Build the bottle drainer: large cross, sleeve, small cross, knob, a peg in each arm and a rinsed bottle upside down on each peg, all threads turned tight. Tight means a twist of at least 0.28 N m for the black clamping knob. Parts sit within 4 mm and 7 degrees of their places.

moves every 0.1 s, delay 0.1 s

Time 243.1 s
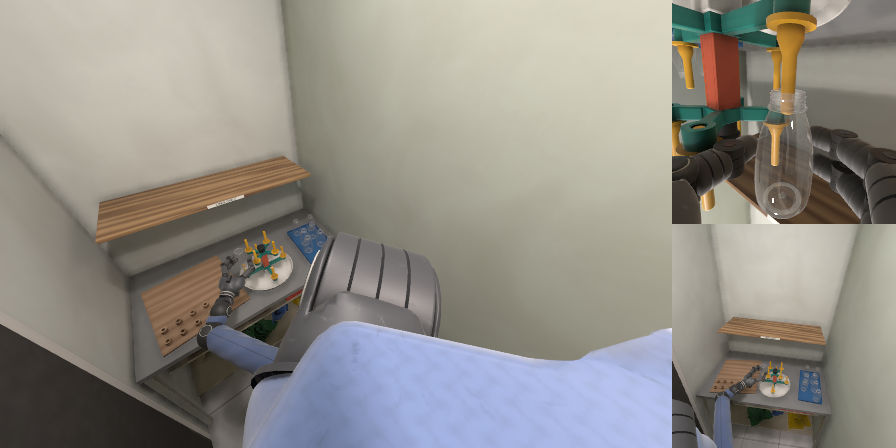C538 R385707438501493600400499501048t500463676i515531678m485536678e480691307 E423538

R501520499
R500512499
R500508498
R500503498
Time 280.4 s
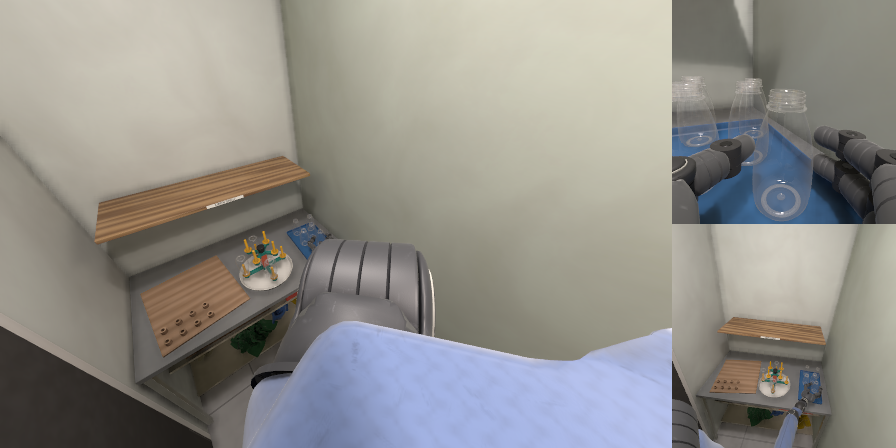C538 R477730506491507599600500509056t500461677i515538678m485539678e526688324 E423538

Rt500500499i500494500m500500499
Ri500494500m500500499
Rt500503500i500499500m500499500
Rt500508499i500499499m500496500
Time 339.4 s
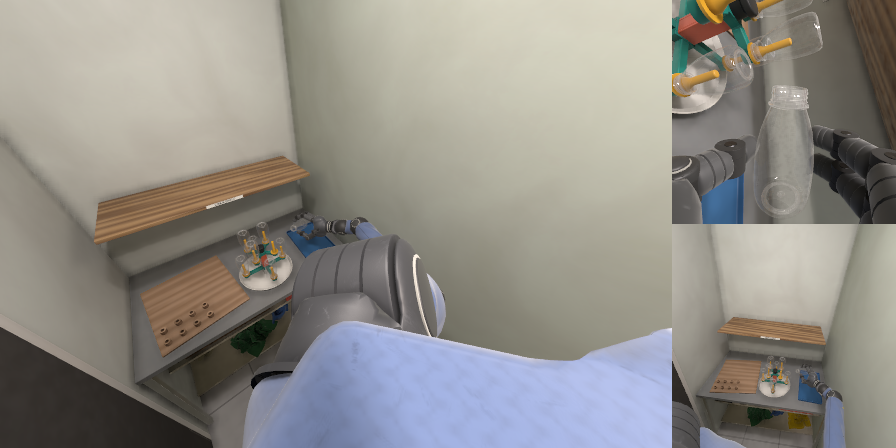C538 R449689485410525536487406531048t500464677i515533678m485536678e570659353 E423538

R493491469539482496500
R493492471540485497500
R493493472540486498500
R492493473540487499500
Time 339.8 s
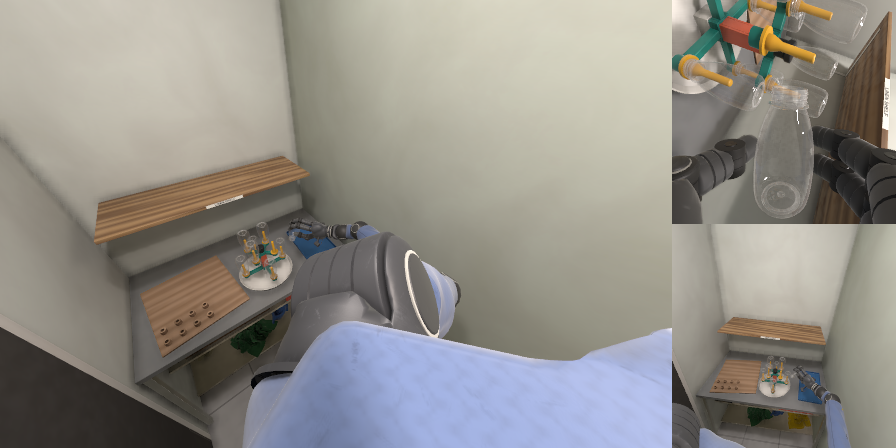C538 R445685470403512522480410460048t500464677i515533678m485536678e582649355 E423538

R492494475541489501500
R491495476542490503500
R488494478541489504500
R486495482539489504500
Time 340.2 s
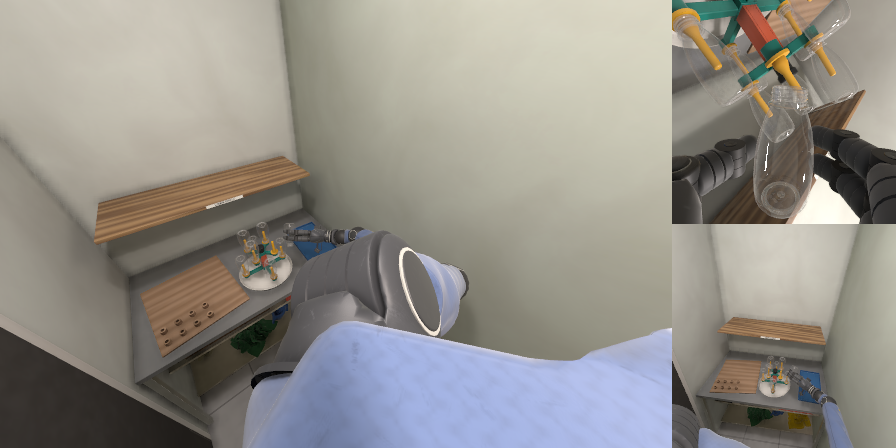C538 R442683461401501511490445417048t500464677i515533678m485536678e585644357 E423538

R484497487537489505500
R485498490530490506500
R490496490521492504500
R495495491512495501500
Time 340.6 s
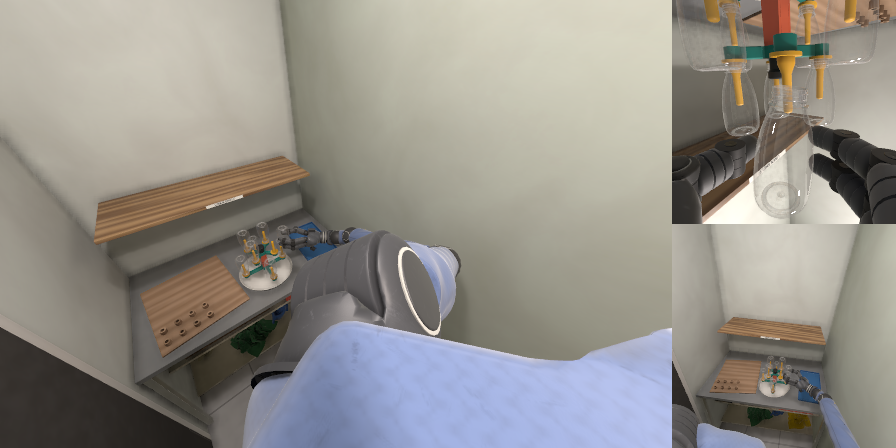C538 R435682455400493494507493400048t500464677i515533678m485536678e582636369 E423538

R499496494
hold
hold
hold
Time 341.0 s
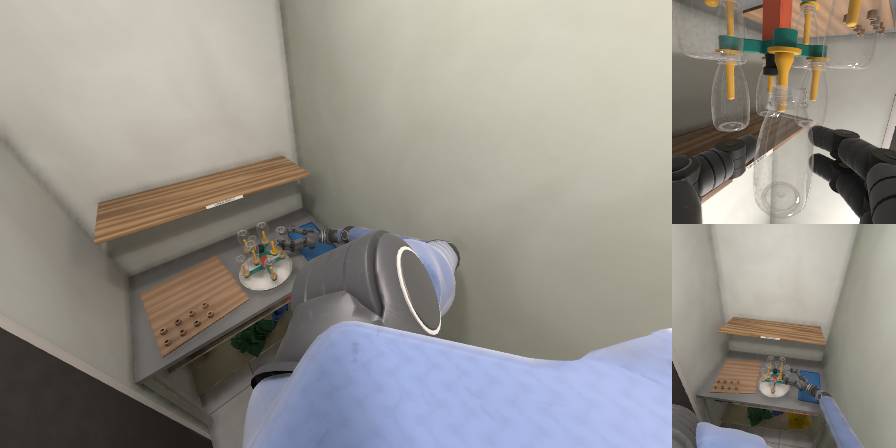C538 R435681454401493490510500400048t500464677i515533678m485536678e581632373 E423538

hold
hold
R500499500
hold
R500499499
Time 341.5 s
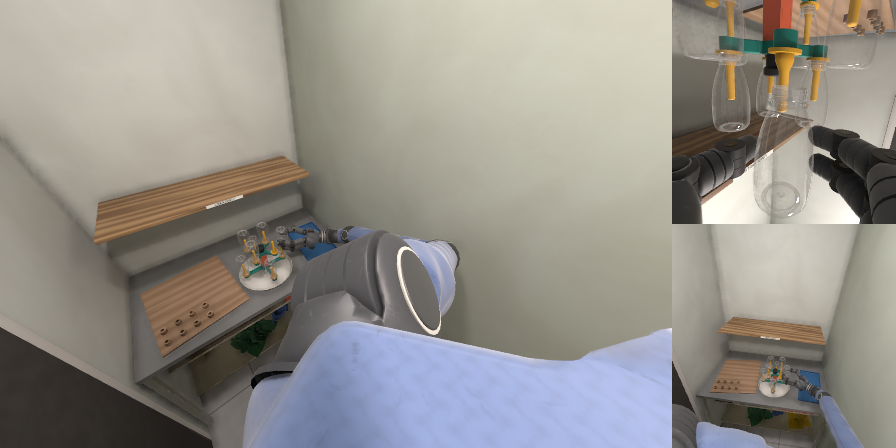C538 R435681454401493490510499400048t500464677i515533678m485536678e581632373 E423538

hold
hold
R498490499
R496481499501500500500
R492473498
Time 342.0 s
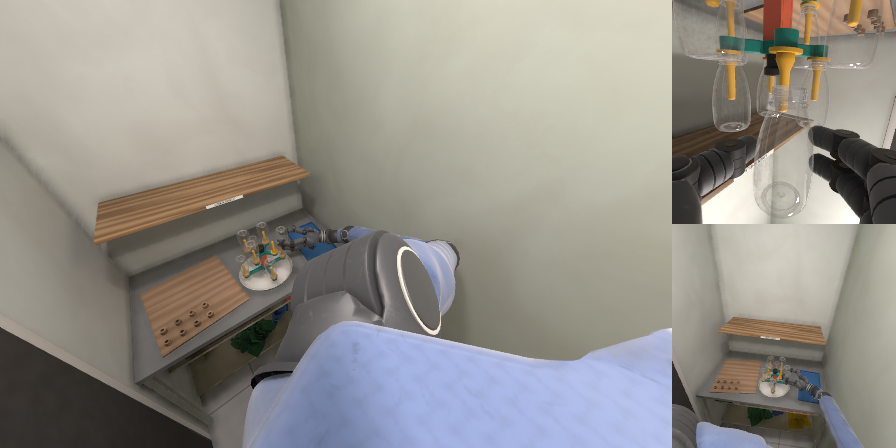C538 R434680454401493490510499400048t500464677i515533678m485536678e581632373 E423538

R486469498
R476477498
R471493498
R478512499i500495499m500491498
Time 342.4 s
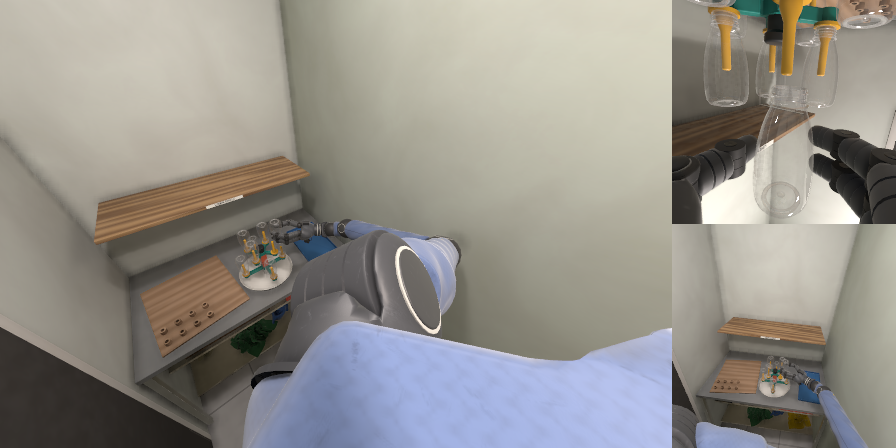C538 R428669454401493490510500400048t500464677i515533678m485536678e581630375 E423538

R488527499
R496533498
R500531497
R501524497
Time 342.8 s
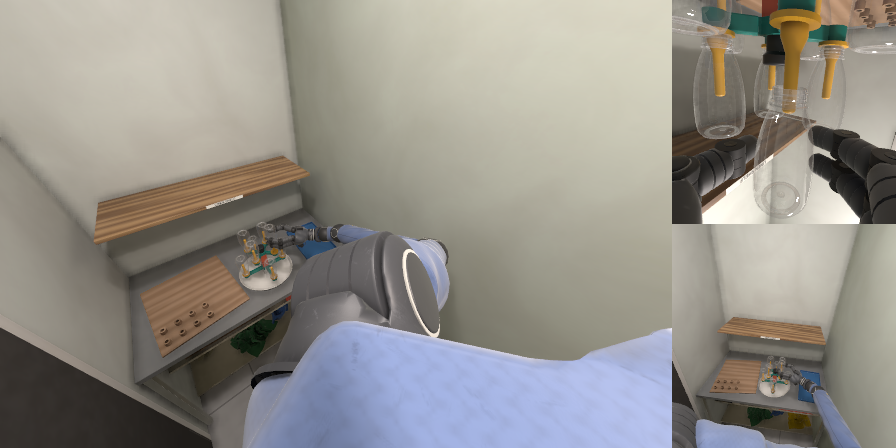C538 R421679454401493490510500400048t500464677i515533678m485536678e574635376 E423538

R501515498
R500509499
R500506499
R500503499
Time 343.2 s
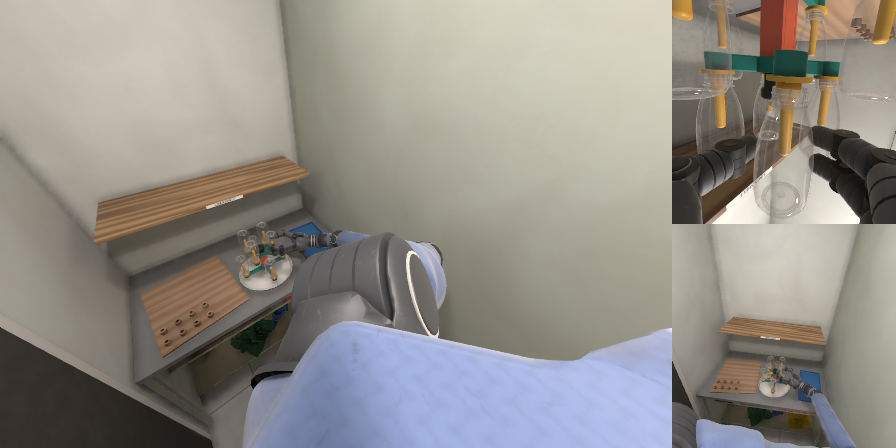C538 R421688453401493490510500400048t500464677i515533678m485536678e571638376 E423538

R501500499
hold
hold
Rt500507498i500496499m500493498
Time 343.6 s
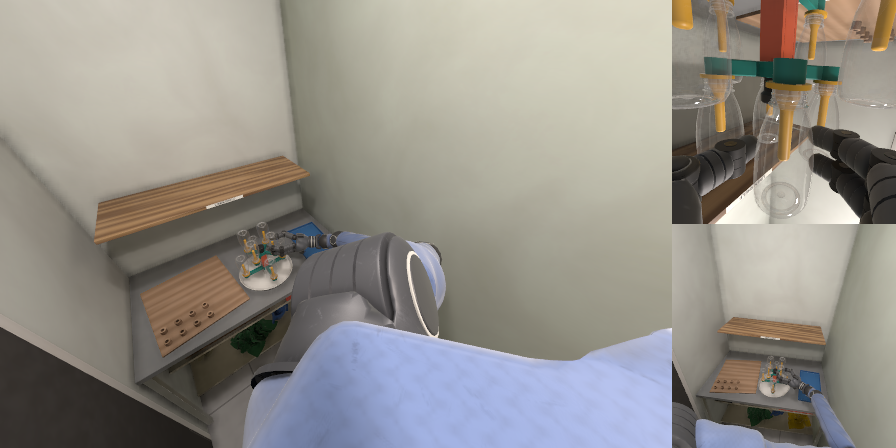C538 R421689453401493490510500400049t500464677i515533678m485537678e570638377 E423538

R501498499t500502500i500499500m500498500
Rt500499500i500501500m500501500
Rt500498500i500502500m500502500
Rt500497500i500503500m500503500
Rt500496500i500504500m500504500
R502499499t500490500i500511500m500509500
R505499499t500492500m500507500
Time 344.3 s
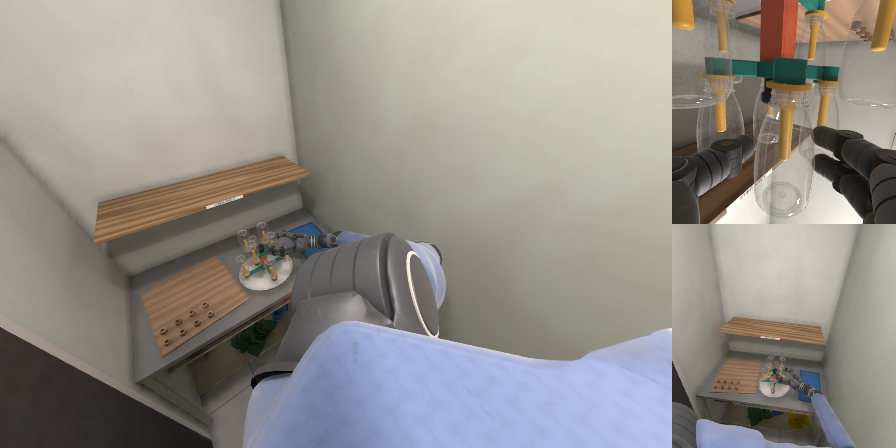C538 R422689453401493490510500400058t500459677i515538678m485541678e571638377 E423538

R511499500m500504500
R517498500
R528499499499501501500
R539501498498501503500
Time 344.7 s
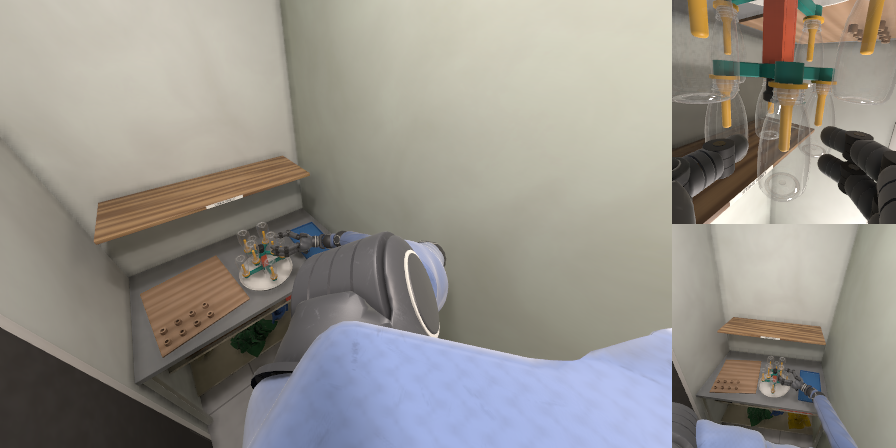C538 R430689454401493491509500400071t500452677i515546678m485546678e576636374 E423538

R546504494496501507500
R549507489494502511500
R546509486492503513500
R542509487492503513500
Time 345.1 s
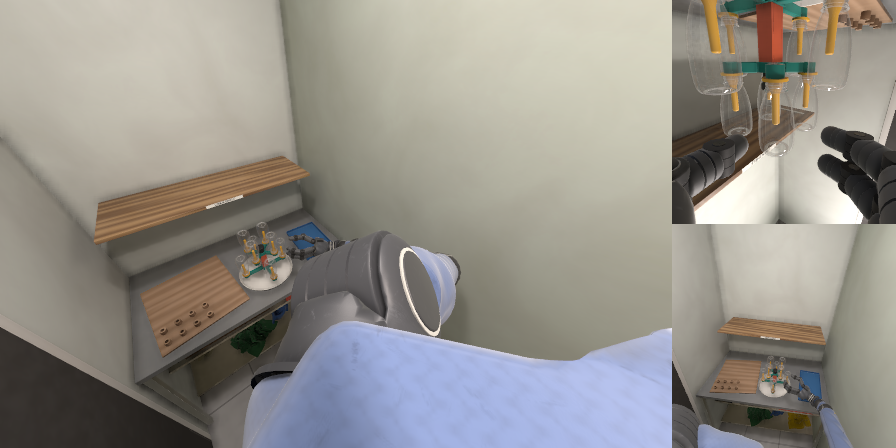C538 R448692451402482494507494400071t500452677i515546678m485546678e581640366 E423538

R531507490494502510500
R519504493497501506500
R507501496499500503500
hold
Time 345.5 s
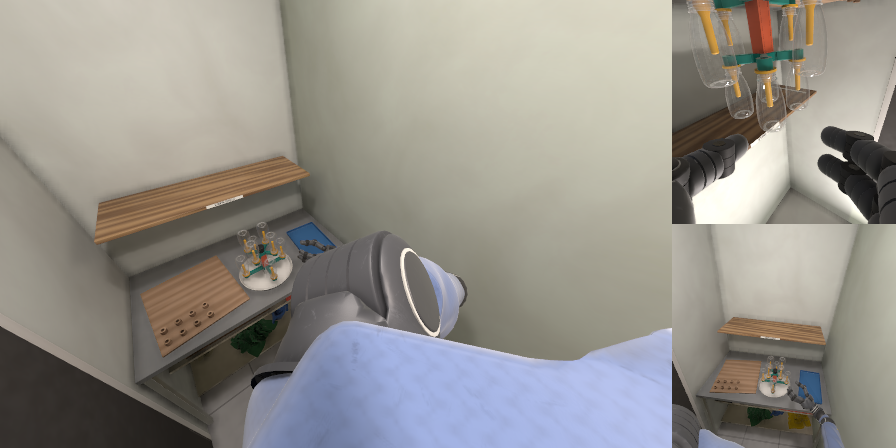C538 R460694448405470499505487401071t500452677i515546678m485546678e584649353 E423538

hold
hold
hold
hold
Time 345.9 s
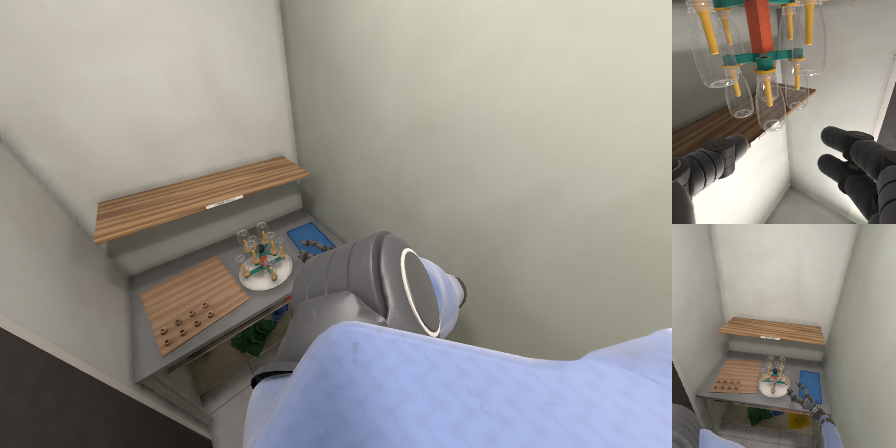C538 R460694447405469499506487401071t500452677i515546678m485546678e583649353 E423538

hold
hold
hold
hold
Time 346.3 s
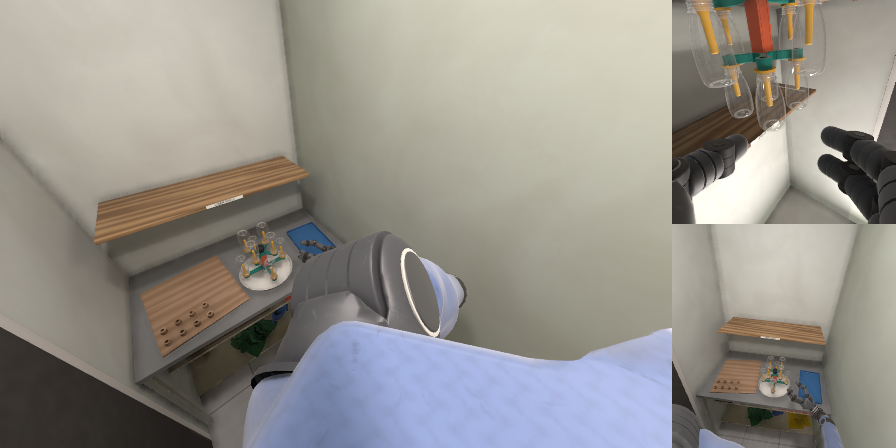C538 R460694448405469499506487401071t500452677i515546678m485546678e583649353 E423538

done
